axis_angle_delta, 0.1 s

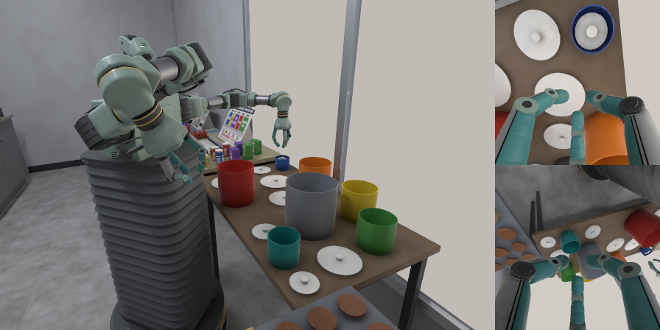R 429 -311 364, 17 47 -87, -14 88 45, 28, tips 0 -22 146, 19 11 147, -19 11 147. L 420 589 181, 0 -1 -100, 50 87 -1, 27, tips 0 21 146, 19 -11 147, -18 -11 146. Base. Camera 772 -801 589, -35 87 -34, 93 36 -3

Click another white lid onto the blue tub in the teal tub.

right position: 0.0 0.0 0.0; rotation: -0.69 -0.70 0.18 0.1; gripper: 2.9; index: 0.0 0.0 0.0; middle: 0.0 0.0 0.0
left position: 0.2 -1.0 0.5; rotation: -0.90 0.43 -0.08 0.3; gripper: 2.7; thumb: 0.0 0.0 0.0; index: 0.0 0.0 0.0; middle: 0.0 0.0 0.0
base: 0.0 0.0 0.0
